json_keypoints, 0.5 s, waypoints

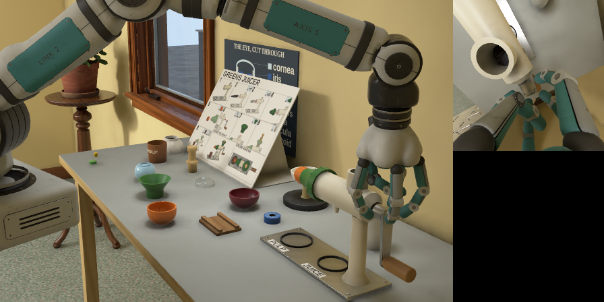R 495 -522 173, 10 3 -99, -19 -98 -5, 41, tips 0 28 100, 29 -9 147, 17 23 147, -17 23 147, -29 -9 147. Base. Camera -332 -934 532, 70 66 -28, 69 -73 0
{"arm": {"points": [483.1, -525.4, 292.2, 500.6, -492.2, 174.2, 489.3, -551.7, 171.4], "thumb": [0.0, 27.9, 100.4], "index": [29.0, -9.4, 146.5], "middle": [17.2, 23.1, 146.5], "ring": [-16.5, 22.9, 146.7], "little": [-29.2, -9.4, 146.7]}, "base": [0.0, 0.0, 0.000]}

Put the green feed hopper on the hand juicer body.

{"arm": {"points": [477.6, -527.1, 344.3, 495.2, -493.9, 226.4, 483.8, -553.8, 223.6], "thumb": [0.0, 28.0, 100.3], "index": [29.6, -9.5, 146.9], "middle": [17.0, 23.0, 146.5], "ring": [-17.1, 23.5, 146.5], "little": [-29.4, -9.3, 146.6]}}
